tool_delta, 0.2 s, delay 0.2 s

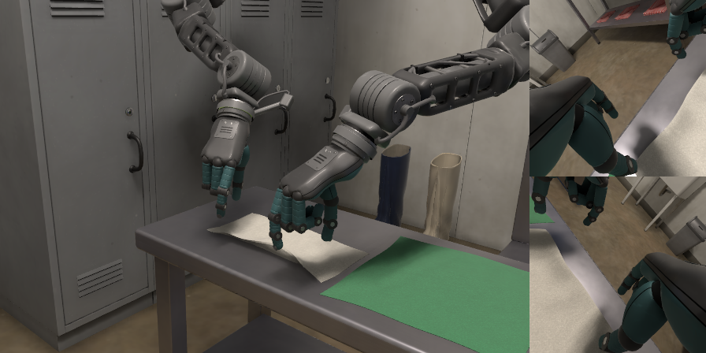R -54 312 840, -4 100 3, -27 2 -96, 42, tips 15 8 124, 15 86 126, 6 43 74, -10 40 66. L 61 312 699, -2 100 3, 91 1 41, 42, tips 15 -8 125, 15 -86 126, 6 -44 75, -10 -40 66. Camera 831, 1 30 95, 100 -2 0

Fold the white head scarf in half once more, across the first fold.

R540461499498496464502t500498500i500501500m500500500r500499500 L512509500497504536502t500502500i500499500m500500499r500500500
